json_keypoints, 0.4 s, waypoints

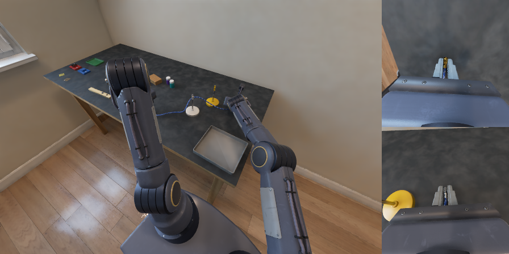R 709 273 17, 72 31 -63, 36 -93 -4, 11. L 338 622 15, -2 7 -100, 100 5 -2, 11. Camera 32 52 588, 49 40 -77, 64 -77 0
{"right": {"points": [623.5, 236.2, 92.3, 703.8, 287.1, 17.5, 714.8, 258.7, 16.2]}, "left": {"points": [339.9, 614.6, 134.9, 352.9, 623.2, 15.0, 322.3, 621.6, 15.4]}}

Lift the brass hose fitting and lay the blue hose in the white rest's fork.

{"right": {"points": [623.4, 236.1, 92.1, 699.7, 297.2, 17.6, 718.6, 248.3, 15.4]}, "left": {"points": [339.9, 614.8, 134.7, 364.0, 624.1, 14.6, 311.4, 621.2, 15.4]}}
